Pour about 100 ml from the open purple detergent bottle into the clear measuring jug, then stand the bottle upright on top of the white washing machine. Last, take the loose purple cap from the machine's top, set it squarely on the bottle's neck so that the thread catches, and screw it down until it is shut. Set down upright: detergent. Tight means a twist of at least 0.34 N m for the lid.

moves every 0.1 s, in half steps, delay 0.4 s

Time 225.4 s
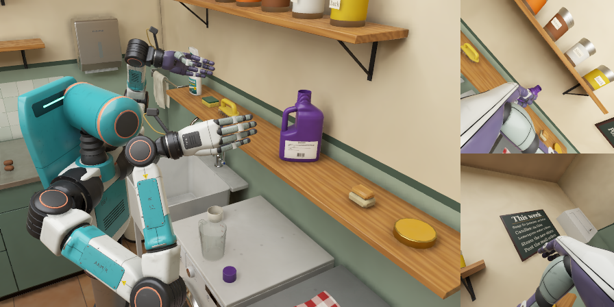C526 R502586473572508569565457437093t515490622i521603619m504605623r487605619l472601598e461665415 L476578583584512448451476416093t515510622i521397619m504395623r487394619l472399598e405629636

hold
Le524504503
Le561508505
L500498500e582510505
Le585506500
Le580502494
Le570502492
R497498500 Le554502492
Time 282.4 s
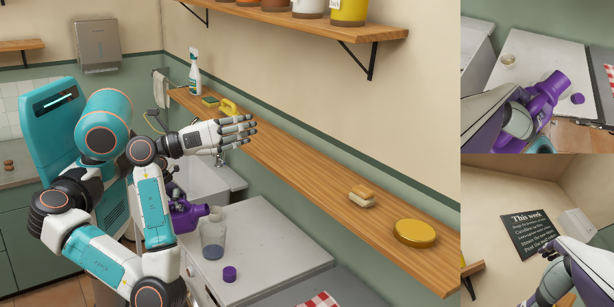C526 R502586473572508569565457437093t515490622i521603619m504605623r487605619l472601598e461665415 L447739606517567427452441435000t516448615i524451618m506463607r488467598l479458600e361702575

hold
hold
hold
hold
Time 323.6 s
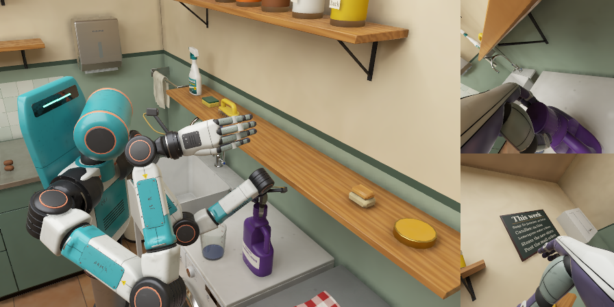C526 R502586473572508569565457437093t515490622i521603619m504605623r487605619l472601598e461665415 L529726589499600500505500400049t515486622i523421623m506422623r492471565l483469557e460713541

L502512498
L502508498
hold
L500500500
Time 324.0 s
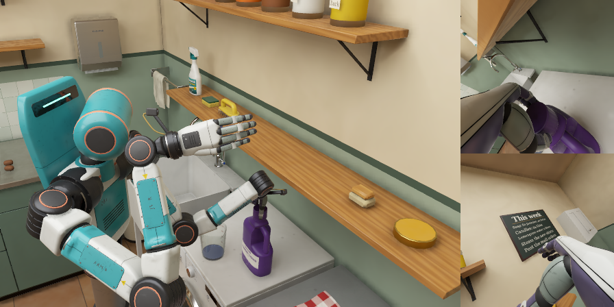C526 R501586473572508569565457437093t515490622i521603619m504605623r487605619l472601598e461665415 L529728589499600500505500400049t514485622i523421623m506421623r492471565l483469557e459714541

L500500498
hold
hold
hold
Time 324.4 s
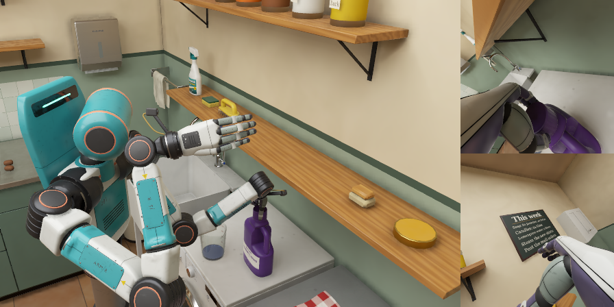C526 R501586473572508569565457437093t515490622i521603619m504605623r487605619l472601598e461665415 L529729589500600500505500400049t513485622i523421623m506421623r492471565l483469557e459714541

hold
hold
hold
Lt508456482i498527495m499526492
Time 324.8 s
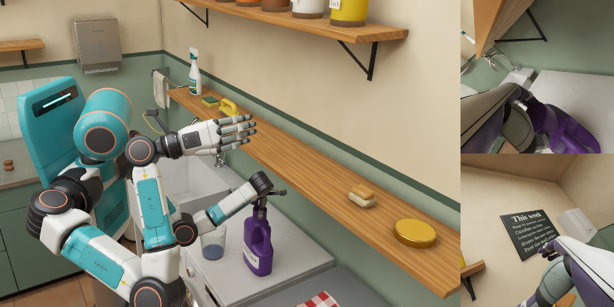C526 R501586473572508569565457437093t515490622i521603619m504605623r487605619l472601598e461665415 L529729589500600500505500400049t513485622i523421623m506421623r492471565l483469557e459714541

L503502496
hold
hold
hold
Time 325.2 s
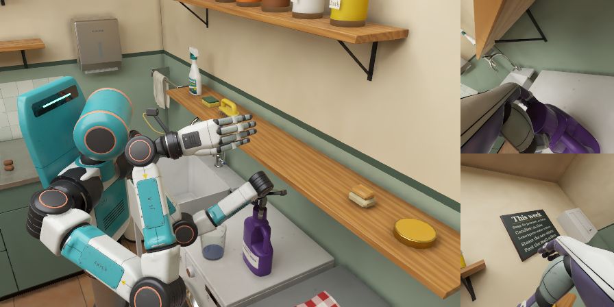C526 R501586473572508569565457437093t515490622i521603619m504605623r487605619l472601598e461665415 L529729589500600500505500400049t513485622i523421623m506421623r492471565l483469557e459714541

hold
hold
hold
hold
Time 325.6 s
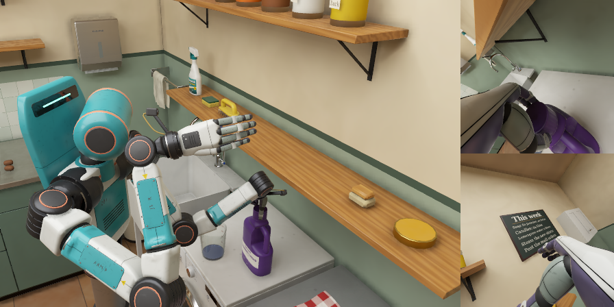C526 R501586473572508569565457437093t515490622i521603619m504605623r487605619l472601598e461665415 L529728589500600500505500400049t514485622i524421623m505421623r492471565l483469557e459714541

hold
hold
hold
hold
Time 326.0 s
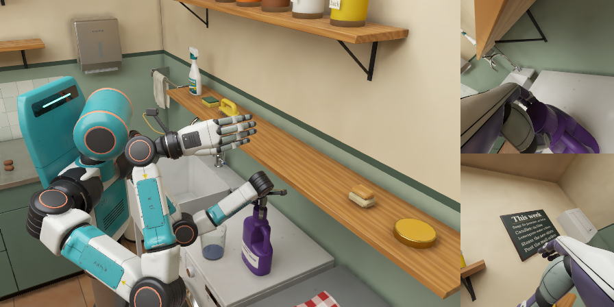C526 R501586473572508569565457437093t515490622i521603619m504605623r487605619l472601598e461665415 L529728589500600500505500400049t514485622i524421623m505421623r492471565l483469557e459714541

hold
hold
hold
hold
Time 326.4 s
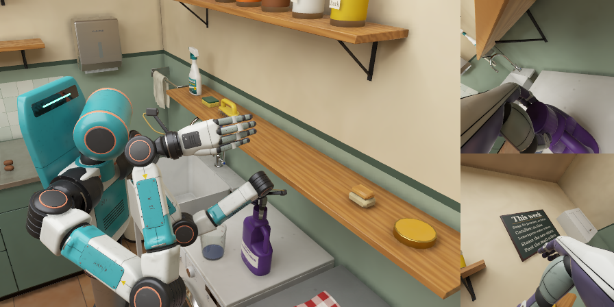C526 R501586473572508569565457437093t515490622i521603619m504605623r487605619l472601598e461665415 L529728589500600500505500400049t515485622i524421623m505421623r492471565l483469557e459714541

hold
hold
hold
hold
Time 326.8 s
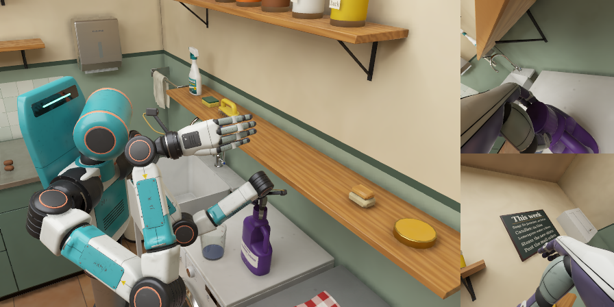C526 R501586473572508569565457437093t515490622i521603619m504605623r487605619l472601598e461665415 L529728589499600501505501400049t515485622i524421623m505421623r492471565l483469557e459714541

hold
hold
hold
hold
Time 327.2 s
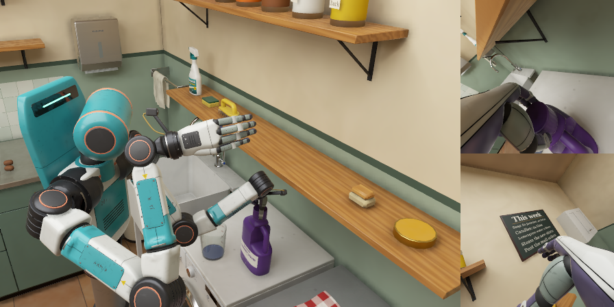C526 R501586473572508569565457437093t515490622i521603619m504605623r487605619l472601598e461665415 L529728589499600501505501400049t515485622i524421623m505421623r492471565l483469557e459714541

hold
hold
hold
hold
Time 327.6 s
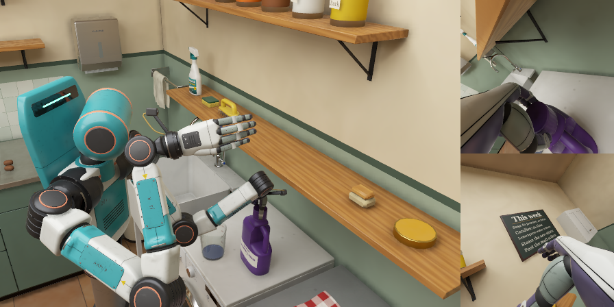C526 R501586473572508569565457437093t515490622i521603619m504605623r487605619l472601598e461665415 L529728589499600501505501400049t515485622i524421623m505421623r492471565l483469557e459714541

hold
hold
hold
hold
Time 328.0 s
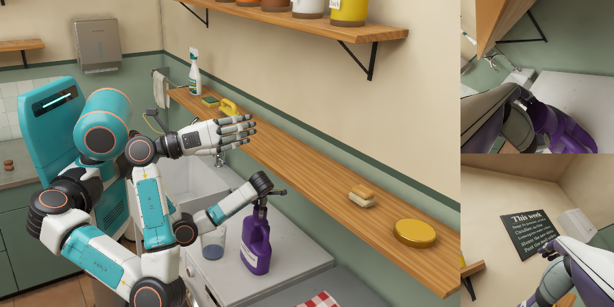C526 R501586473572508569565457437093t515490622i521603619m504605623r487605619l472601598e461665415 L529728589499600501505501400049t515485622i524421623m505421623r492471565l483469557e459714541

hold
hold
hold
hold
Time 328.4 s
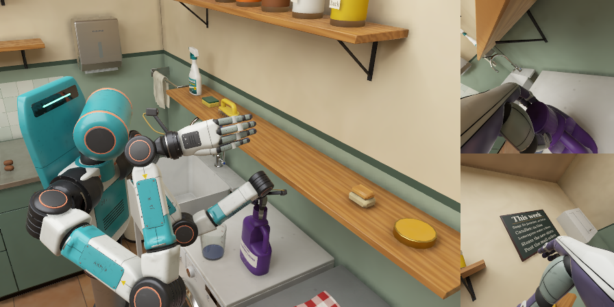C526 R501586473572508569565457437093t515490622i521603619m504605623r487605619l472601598e461665415 L529728589499600501505501400049t515485622i524421623m505421623r492471565l483469557e459714541

hold
hold
L503506494498510500500t506456481i497528494
L503504494498534500500
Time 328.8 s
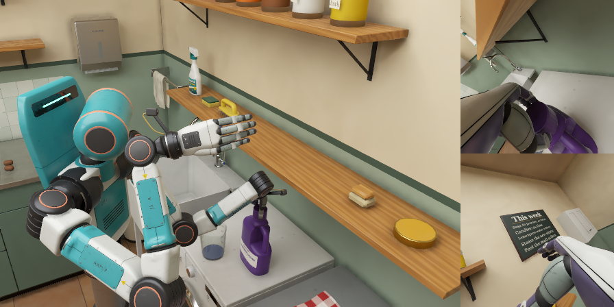C526 R501586473572508569565457437093t515490622i521603619m504605623r487605619l472601598e461665415 L529728589499600501505501400049t515485622i524421623m505421623r492471565l483469557e459714541

L501504496498556500500
L500504498500564500500
L501504496500564500500
L499504496500564500500
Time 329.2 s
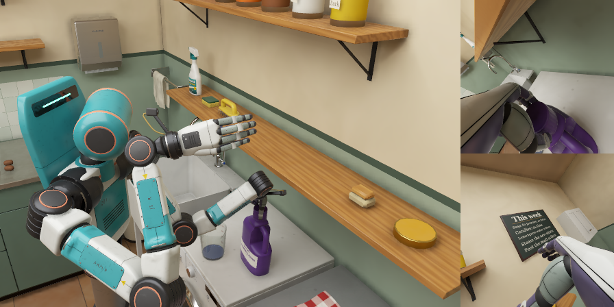C526 R501586473572508569565457437093t515490622i521603619m504605623r487605619l472601598e461665415 L529728589499600500499500400049t515485622i523420623m505421623r492471565l483469557e458714541

L496504497500564500500
L496504499498564500500
L498506500498564500500t500457481m501524492
L498506500500564500500
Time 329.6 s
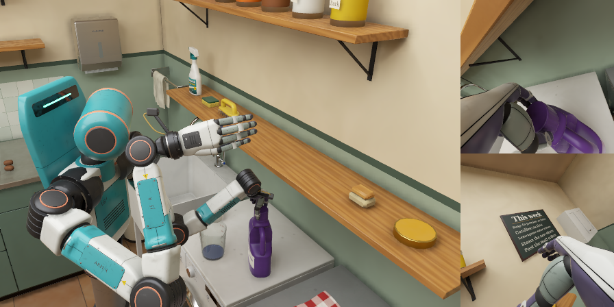C526 R502586473572508569565457437093t515490622i521603619m504605623r487605619l472601598e461665415 L530729589499600500454500411049t519485622i523420623m505422623r492471565l483469557e450719546

L496506499500564502500
L494506499500564502500t499457481
L496506497498564502500
L496506499498564502500
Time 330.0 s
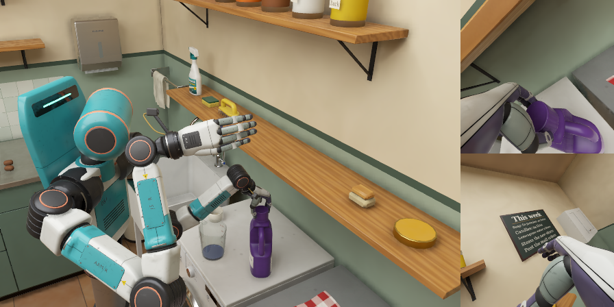C526 R502586473572508569565457437093t515490622i521603619m504605623r487605619l472601598e461665415 L530729589500600500418500443049t519485622i523420623m506422623r492471565l483469557e442722555

L494506499500564502500
L494506499499564504500
L496506499499564504500
L496506499499564504500
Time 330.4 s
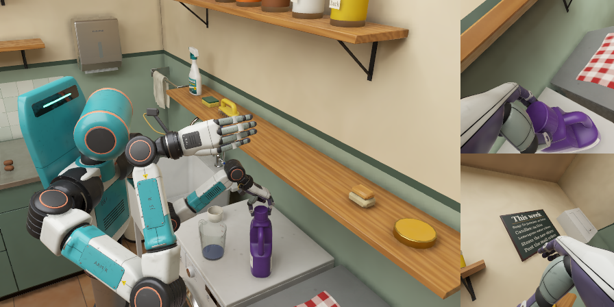C526 R502586473572508569565457437093t515490622i521603619m504605623r487605619l472601598e461665415 L530729589500600500401500487049t516485622i523420623m506421623r492471565l483469557e438722567

L494506499499564504500
L494506499499566504500
L494506499499556504500
L496506499499530504500
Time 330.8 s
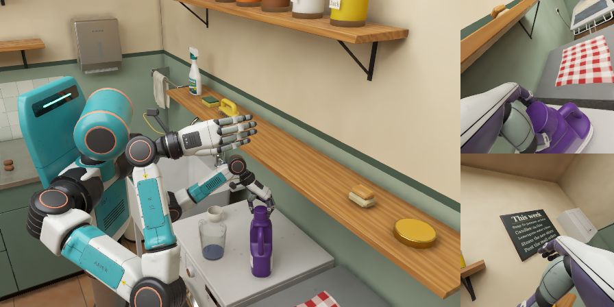C526 R502586473572508569565457437093t515490622i521603619m504605623r487605619l472601598e461665415 L530729589501600500406501534049t514484622i523420623m506421623r492471565l483469557e438718580

hold
hold
hold
L496506497
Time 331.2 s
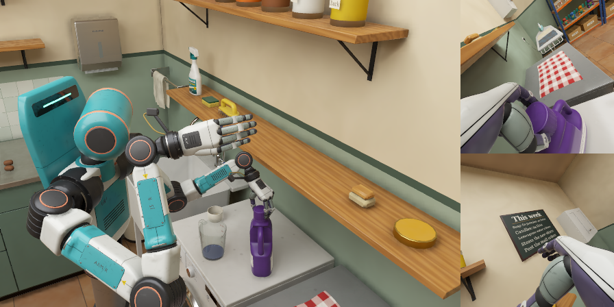C526 R502586473572508569565457437093t515490622i521603619m504605623r487605619l472601598e461665415 L530729589500600500428501570049t512484622i523420623m506420623r492471565l483469557e443712590

hold
hold
Lt508457482m500527492
hold
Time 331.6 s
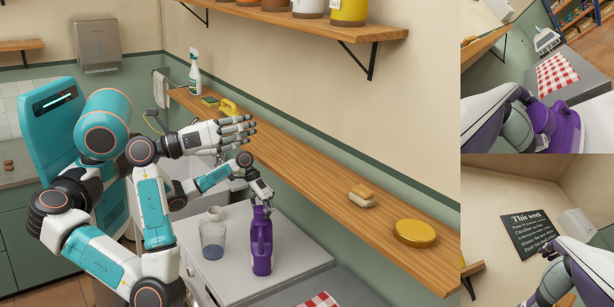C526 R502586473572508569565457437093t515490622i521603619m504605623r487605619l472601598e461665415 L530728589500600499429500570049t512484622i523420623m506420623r492471565l483469557e443711591

hold
hold
hold
Lt508456481m499526492
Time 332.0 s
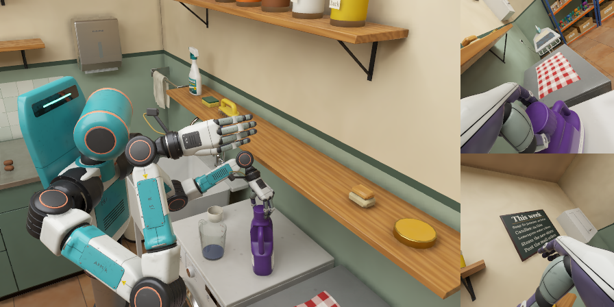C526 R502586473572508569565457437093t515490622i521603619m504605623r487605619l472601598e461665415 L530728589500600500429500570049t512485622i524420623m507420623r492471565l483469557e443711591

hold
hold
hold
hold
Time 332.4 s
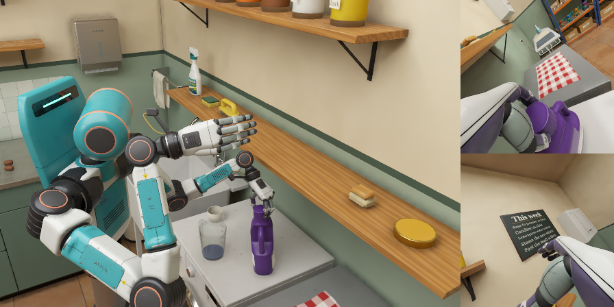C526 R502586473572508569565457437093t515490622i521603619m504605623r487605619l472601598e461665415 L530728589500600500429500571049t512485622i524421623m507421623r492471565l483469557e443711591

hold
Lt508456481
hold
hold
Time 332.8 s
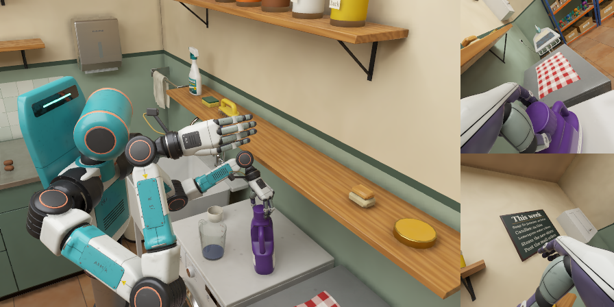C526 R502586473572508569565457437093t515490622i521603619m504605623r487605619l472601598e461665415 L530728589500600500429500571049t513485622i524421623m506421623r492471565l483469557e443711591

hold
hold
hold
hold
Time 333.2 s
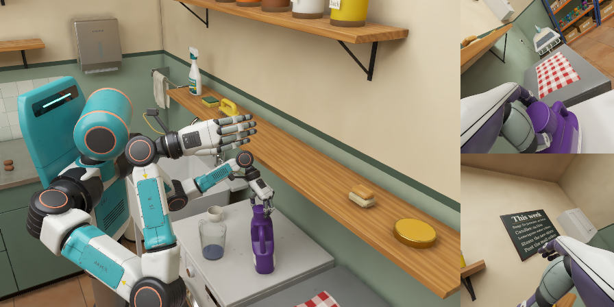C526 R502586473572508569565457437093t515490622i521603619m504605623r487605619l472601598e461665415 L530728589500600500429500570049t515485622i523420623m506421623r492471565l483469557e443711591

hold
hold
hold
hold
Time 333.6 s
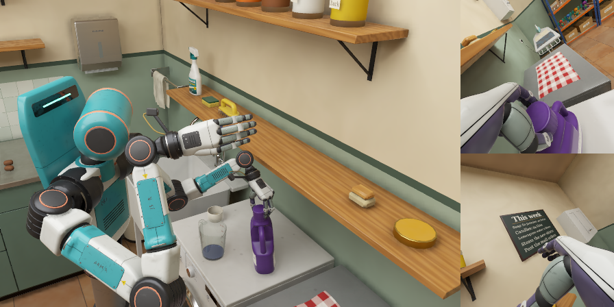C526 R502586473572508569565457437093t515490622i521603619m504605623r487605619l472601598e461665415 L530728589500600500429500570049t517485623i523420623m506422623r492471565l483469557e443711591

hold
L498500498500500500500
L495502495500500502500
L495498495
